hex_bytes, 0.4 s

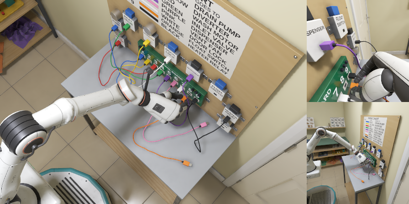R 107 1247 528, 50 70 50, 68 3 -73, 2, tips 20 50 178, 23 84 179, 9 64 88, -15 61 79, -31 60 72. Base. Camera 1368, -1 92 38, 100 1 0

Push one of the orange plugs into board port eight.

8357FC8358527EA8C8FFF8028577DD8067AC7DE800800800800800800800800800800800800
